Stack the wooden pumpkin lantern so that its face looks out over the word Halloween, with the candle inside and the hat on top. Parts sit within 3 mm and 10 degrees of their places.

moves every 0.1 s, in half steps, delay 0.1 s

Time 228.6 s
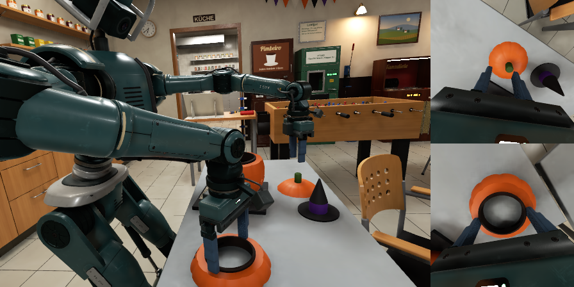C514 R500583349500600500442500418099e447503301 L560567434500600500517500402043e507500486

R501432504500498500500
R502414510
R505406521498498500500e507468503
R508408535498496500500e525462513
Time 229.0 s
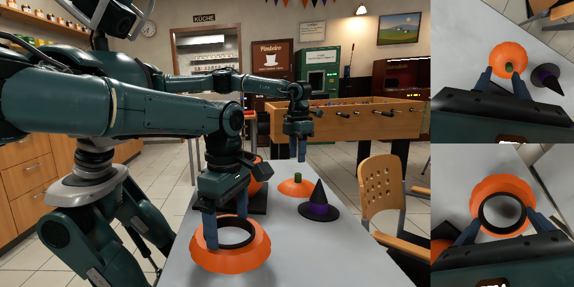C514 R501567350500600500443500418099e447498300 L560567434500600500517500402043e507500486

R512418553500494500500
R515432566500492502500
R520448578500490502500
R522462587500490500500
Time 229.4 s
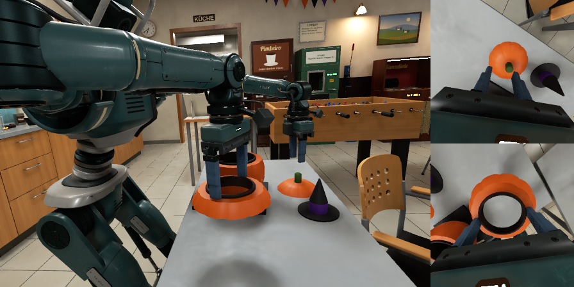C514 R504550363500600500447500415099e458491307 L560566434500600500517500402043e507500486

R524476595500490500500
R524486597500490500500
R524494595502490500500e569486568
R524498597502490500500e564486572
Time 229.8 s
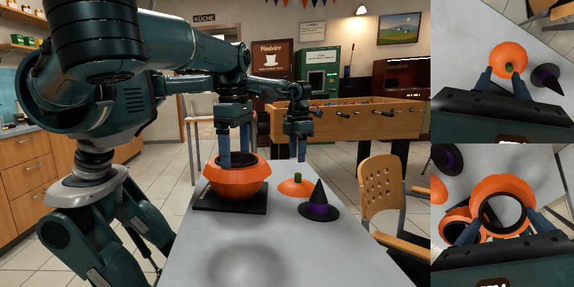C514 R509545384499600499454499411099e475487321 L560567434500600500517500402043e507500486

R524498595502490500500e559490577
R524498595500490500500
R523496593500490498500
R520496586502490498500
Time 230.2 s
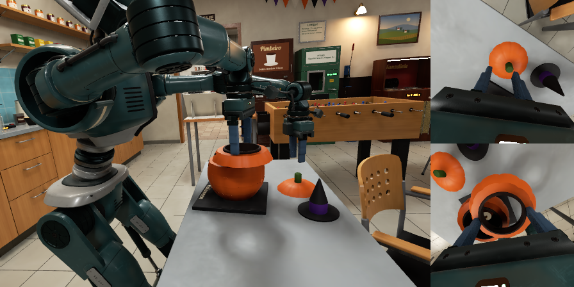C514 R516545408500600499462499408099e487486339 L560567434500600500517500402043e507500486

R515498566502492500500
R512498542
R507498521500498500500
hold
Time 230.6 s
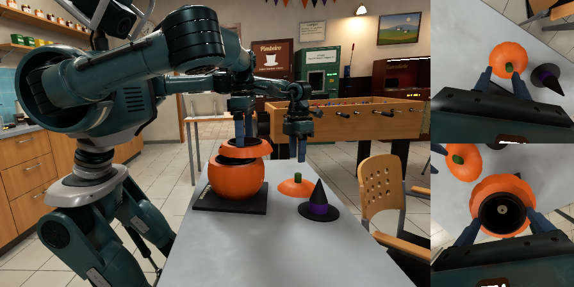C514 R518544419500600500466500406099e491486349 L560567434500600500517500402043e507500486

hold
hold
hold
hold
R485504506
